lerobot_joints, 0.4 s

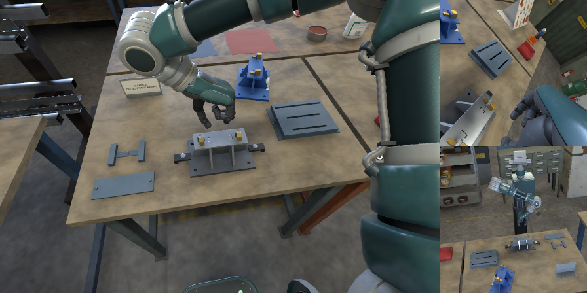R joints 122 14 -120 101 110 -104 154, 459 -64 193, -14 -4 -99, 11 -99 2, 17, tips 15 25 124, 15 69 125, 6 44 74, -10 40 66, -21 39 59. Torso joints 723. Base. Head -10 54. Camera 126 -14 555, 58 -10 -81, -17 -99 0
{"j1.pos": 121.8, "j2.pos": 13.7, "j3.pos": -120.5, "j4.pos": 100.8, "j5.pos": 110.1, "j6.pos": -103.8, "j7.pos": 154.2, "grip.pos": 18, "thumb_x.pos": 14.7, "thumb_y.pos": 24.5, "thumb_z.pos": 123.8, "index_x.pos": 15.0, "index_y.pos": 69.4, "index_z.pos": 125.2, "middle_x.pos": 6.1, "middle_y.pos": 43.6, "middle_z.pos": 74.0, "ring_x.pos": -9.8, "ring_y.pos": 40.0, "ring_z.pos": 65.7, "little_x.pos": -21.1, "little_y.pos": 38.8, "little_z.pos": 59.2, "t1.pos": 722.8, "forward.pos": 0.0, "left.pos": 0.0, "turn_left.pos": 0.0, "pan.pos": -9.7, "tilt.pos": 53.9}

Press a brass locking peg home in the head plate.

{"j1.pos": 125.1, "j2.pos": 19.9, "j3.pos": -119.7, "j4.pos": 113.8, "j5.pos": 93.9, "j6.pos": -96.0, "j7.pos": 132.4, "grip.pos": 17, "thumb_x.pos": 14.5, "thumb_y.pos": 25.0, "thumb_z.pos": 123.7, "index_x.pos": 14.8, "index_y.pos": 68.8, "index_z.pos": 125.1, "middle_x.pos": 5.8, "middle_y.pos": 43.3, "middle_z.pos": 73.4, "ring_x.pos": -9.8, "ring_y.pos": 40.0, "ring_z.pos": 65.9, "little_x.pos": -20.7, "little_y.pos": 38.8, "little_z.pos": 59.2, "t1.pos": 723.2, "forward.pos": 0.0, "left.pos": 0.0, "turn_left.pos": 0.0, "pan.pos": -9.6, "tilt.pos": 53.9}
